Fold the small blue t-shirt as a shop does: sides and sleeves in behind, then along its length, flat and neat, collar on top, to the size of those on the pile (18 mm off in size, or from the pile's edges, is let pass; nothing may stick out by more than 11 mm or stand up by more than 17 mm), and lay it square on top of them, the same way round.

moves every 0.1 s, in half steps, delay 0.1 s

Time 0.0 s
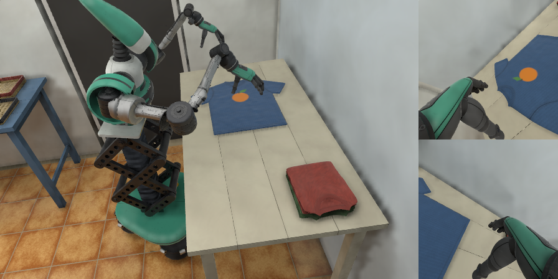C540 R521677535501600501600499496096t515488623i521606624m504606625r487607622l472604602e458656463 L483675659501600500400501505096t515512623i521394624m504394625r487393622l472396602e398685665

hold
E491500
E467500
E434500
E400500
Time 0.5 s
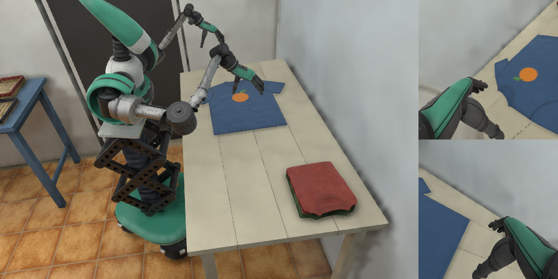C540 R521677535501600501600499496096t515488623i521606624m504606625r487607622l472604602e458656463 L483675659501600500400501505096t515512623i521394624m504394625r487393622l472396602e398685665

E375500
E364500
E368500
E387500
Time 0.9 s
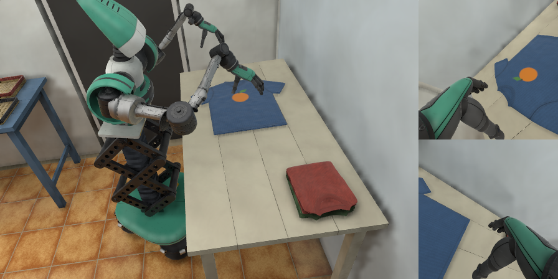C540 R521677535501600501600499496096t515488623i521606624m504606625r487607622l472604602e458656463 L483675659501600500400501505096t515512623i521394624m504394625r487393622l472396602e398685665

E419500
hold
hold
hold
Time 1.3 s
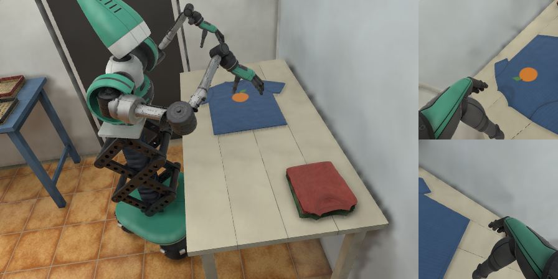C540 R521677535501600501600499496096t515488623i521606624m504606625r487607622l472604602e458656463 L483675659501600500400501505096t515512623i521394624m504394625r487393622l472396602e398685665

hold
hold
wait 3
R499502504504500501500
R500506513509500503500
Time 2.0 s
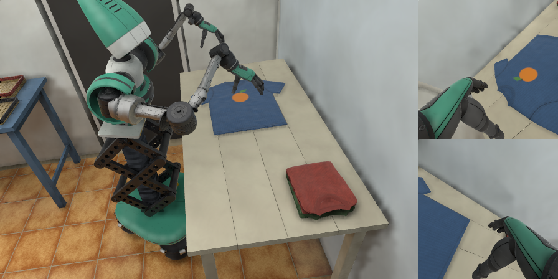C540 R521677535501600501600499496096t515488623i521606624m504606625r487607622l472604602e458656463 L483675659501600500400501505096t515512623i521394624m504394625r487393622l472396602e398685665

R499510523516500505500e500502500
R498514534526502509500e499502498
R497516545535504510500e499506498
R496518554542506514500e497510499
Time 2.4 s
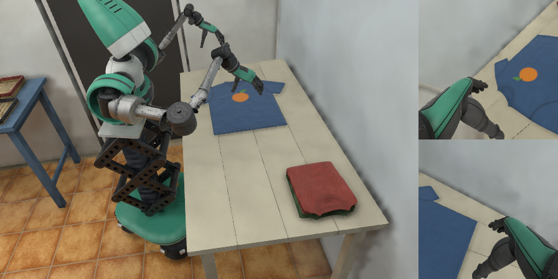C540 R520680541496599515600505495096t515488623i521606624m504606625r487607622l472604602e458657463 L483676659501600500400501505096t515512623i521394624m504394625r487393622l472396602e398685665

R494514561550508520500e497510499
R492508568558512524500e497512499
R494504573565516528500e497516499
R498492574572522534500e497516499
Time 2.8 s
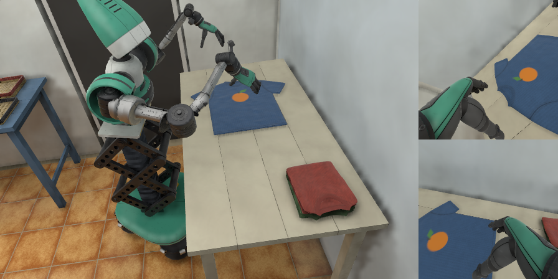C540 R518682556484585551597522493096t515488623i521606624m504606625r487607622l472604602e457659463 L483676659501600500400501505096t515512623i521394624m504394625r487393622l472396602e398685665

R503478570578526542500e497518497
R505464568586530548500e494524495
R502444566595530556500e493532498
R505422557602530564500e492538500
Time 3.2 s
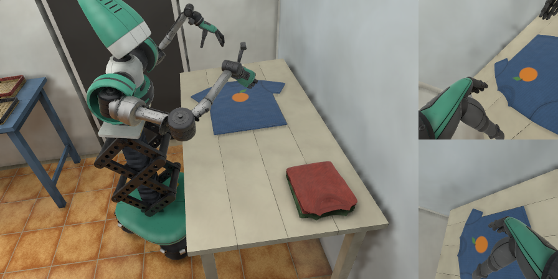C540 R519675572478536591584554499096t515488623i521606624m504606625r487607622l472604602e457663463 L483676659501600500400501505096t515512623i521394624m504394625r487393622l472396602e398685665

R520412536609532573500e490544503
R542412506611536580500e488546502
R567424473611540587500e484548503
R581442445613540592500e483550507
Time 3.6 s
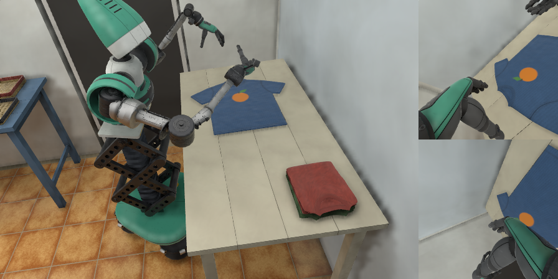C540 R525654578504456590550579536096t515488623i521606624m504606625r487607622l472604602e455671464 L483676659501600500400501505096t515512623i521394624m504394625r487393622l472396602e398685665

R592462425614540596500
R602492411613540601500
R604530402613542605500
R594574399611544606500e491536524
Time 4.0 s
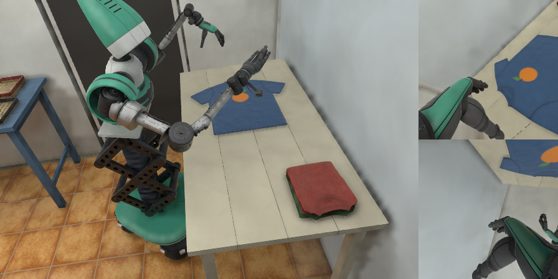C540 R548648559567431528518552584096t515488623i521606624m504606625r487607622l472604602e452680466 L483676659501600500400501505096t515512623i521394624m504394625r487393622l472396602e398685665

R573616406605546607500
R548652420599546609500
R517670440594546607500e490530528
R496656468587544596500e499516530
